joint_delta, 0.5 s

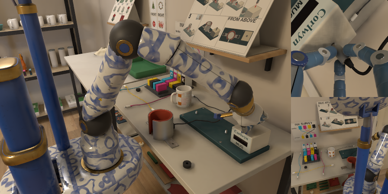R joints 68 27 33 104 43 37 -92, 557 -237 121, 66 25 -71, 66 24 71, 14, tips 0 -13 145, 15 6 146, -14 8 146. Torso joints 411. Base. Camera -66 -675 561, 39 82 -43, 89 -46 -6

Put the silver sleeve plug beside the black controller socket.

R502505502504503493493486t500504497i490496495m509494495
